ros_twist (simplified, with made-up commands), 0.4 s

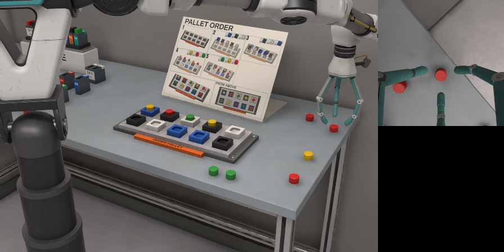R 294 -833 43, 0 0 -100, -95 31 0, 57, tips 0 -35 199, 30 18 200, -30 17 200. Base. Camera -938 -256 675, 89 -9 -45, -11 -99 -2

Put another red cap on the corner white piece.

twist: {linear: {x: 0.001, y: 0.004, z: -0.067}, angular: {x: 0.00, y: 0.00, z: 0.00}}
gripper: {position: 0.024}
thumb: {thumb_x: 0.000, thumb_y: 0.044, thumb_z: 0.000}
index: {index_x: -0.041, index_y: -0.026, index_z: 0.000}
middle: {middle_x: 0.040, middle_y: -0.022, middle_z: 0.000}
cmd_vel: {linear: {x: 0.000, y: 0.000}, angular: {z: 0.000}}
